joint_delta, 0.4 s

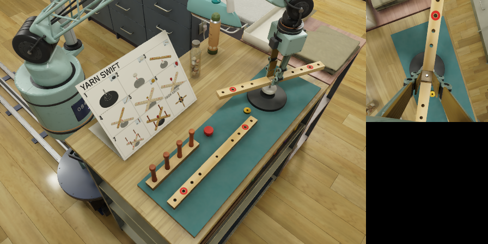R joints -20 51 67 0 62 -24, 941 336 145, 0 0 -100, 70 -72 0, 35. Torso joints 254. Base. Camera 951 -652 995, -25 56 -79, 92 40 0

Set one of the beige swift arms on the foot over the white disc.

R500504503500493500492 B500500500
